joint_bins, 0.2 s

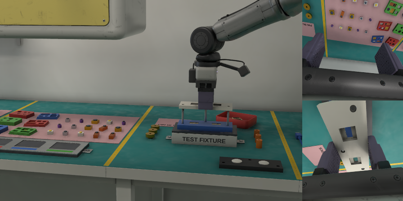R joints 82 48 -113 108 75 -65 -25, 459 -244 110, 0 0 -100, -100 0 0, 52. L joints 82 34 -82 116 85 -96 80, 448 107 295, 0 0 -100, 0 100 0, 94. Torso joints 401. Base. Camera -658 -294 369, 96 18 -22, 18 -98 0

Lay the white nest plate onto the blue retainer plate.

126 127 128 127 127 129 128 114 128 128 128 128 128 128 128 255 128 128 128 128
